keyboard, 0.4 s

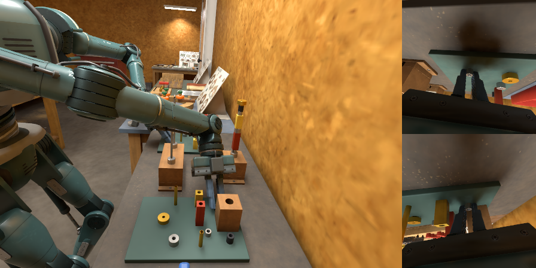R 65 372 408, 14 77 -62, 97 1 23, 13. L -107 374 774, 59 80 -13, 21 0 98, 13. Base. Camera 1203, 3 40 92, 100 -7 0

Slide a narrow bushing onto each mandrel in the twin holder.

R> a1 r84 w4 x4 L> r27 x4
